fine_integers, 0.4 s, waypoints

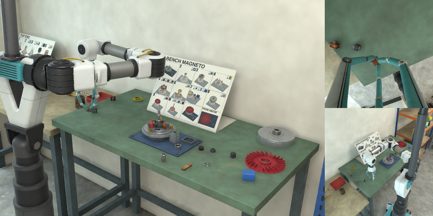R 397 -5 68, 0 1 -100, -92 -39 0, 14, tips 0 -20 199, 2 2 198, -15 10 199. Base. Camera -921 -1222 791, 79 49 -38, 53 -85 1
39694,-476,6800,-26150,17318,94,1436,0,-2003,19903,202,161,19828,-1531,971,19900,0,0,0

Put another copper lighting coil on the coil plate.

42718,-12698,11856,-28435,13167,392,0,0,-1201,19604,-594,-342,19426,-427,170,19498,-4,-3,4
